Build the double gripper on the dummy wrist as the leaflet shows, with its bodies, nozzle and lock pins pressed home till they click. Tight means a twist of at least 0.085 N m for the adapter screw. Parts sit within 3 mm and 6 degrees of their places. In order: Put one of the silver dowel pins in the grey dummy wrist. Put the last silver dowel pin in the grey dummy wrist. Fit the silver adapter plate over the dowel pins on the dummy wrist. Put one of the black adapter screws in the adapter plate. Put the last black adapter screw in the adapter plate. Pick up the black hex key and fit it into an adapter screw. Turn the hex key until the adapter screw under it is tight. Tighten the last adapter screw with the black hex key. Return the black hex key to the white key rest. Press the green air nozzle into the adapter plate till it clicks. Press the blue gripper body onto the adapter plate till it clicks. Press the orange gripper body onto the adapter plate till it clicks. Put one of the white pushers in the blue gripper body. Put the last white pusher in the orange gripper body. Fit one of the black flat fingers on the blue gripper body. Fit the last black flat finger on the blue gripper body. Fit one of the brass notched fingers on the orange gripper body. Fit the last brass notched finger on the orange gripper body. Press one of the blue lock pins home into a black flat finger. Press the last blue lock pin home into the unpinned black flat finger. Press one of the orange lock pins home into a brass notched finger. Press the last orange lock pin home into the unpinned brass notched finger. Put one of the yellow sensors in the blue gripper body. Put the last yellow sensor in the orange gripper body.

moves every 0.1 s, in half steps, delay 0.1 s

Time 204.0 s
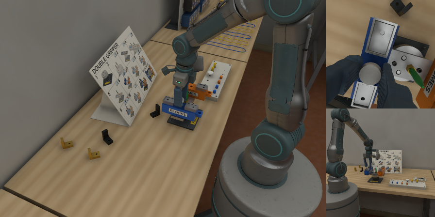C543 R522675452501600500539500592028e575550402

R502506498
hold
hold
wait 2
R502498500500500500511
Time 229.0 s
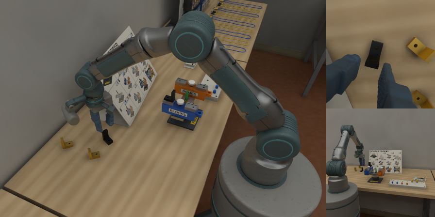C543 R442691425501600500426501432031e522578404

hold
hold
hold
R504512500500496500503
R504526498500494500500
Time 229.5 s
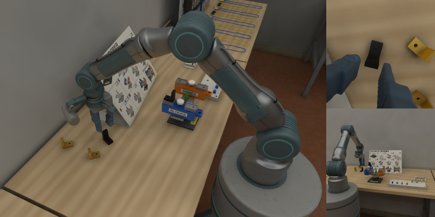C543 R442692425501600500426500433031e522578404

R504536498
R502536500
R504536500
R504534500
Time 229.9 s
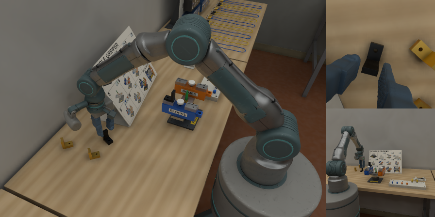C543 R442699425501600500428500431034e519581405

R502526500
R502520500
R506514503
R508510505
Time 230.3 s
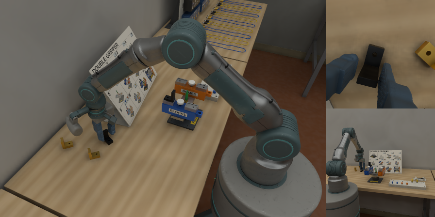C543 R442705425501600500428500431034e517584406

hold
hold
hold
hold
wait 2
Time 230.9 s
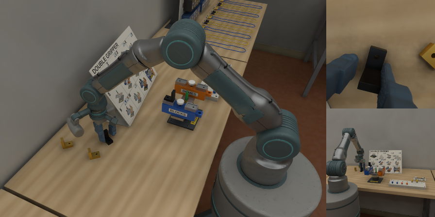C543 R443707425501600500428500431034e516585406

R504496500
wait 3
R502498500500498500466
hold
R502498500500500500500
hold
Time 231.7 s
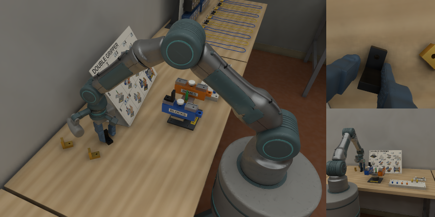C543 R443707425501600500429500430024e516585406

R504496500
hold
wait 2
R502484500
R502470500
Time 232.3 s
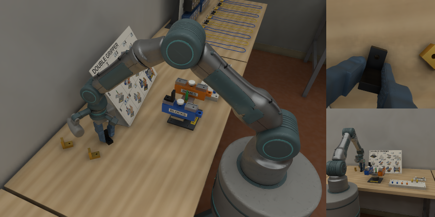C543 R443707425501600500428500430023e517584406

R506446501
R512426501
R524406504500498500500
R535396508500494500500
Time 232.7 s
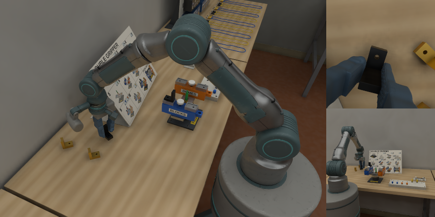C543 R444697425500600500428500430023e521580405

R551396511500492500500
R563402512500492498500
R575412513498492498500
R583418514498490498500
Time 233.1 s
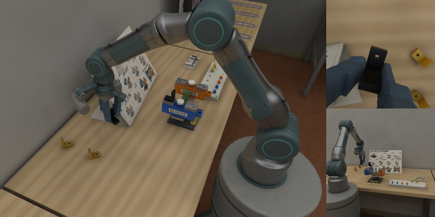C543 R453677427500600500432500427023e534567403

R593428517500488498500
R599436518500486498500
R604446520500486498500
R606454521500486498500
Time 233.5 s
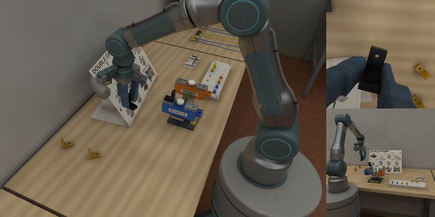C543 R472662431500600500438500421023e552557400

R610464521500486498500
R612470521500486498500
R614480521500486498500
R614490521500484498500
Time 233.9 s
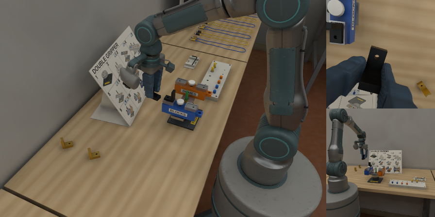C543 R497653436499600499448499415023e576549394

R614504521500484498500
R610518521500486498500
R599538518502488496500
R581556514502490496500
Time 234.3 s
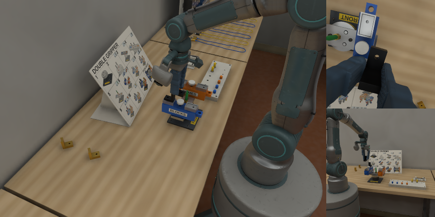C543 R517655440499600499456498410023e586548390

R549562509500492498500
R524554504
R508532501
hold
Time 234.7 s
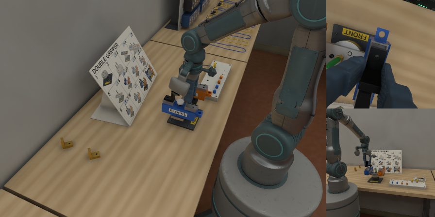C543 R528667442500600499461499408023e586548391

R502498496502500500500
hold
hold
R500496500
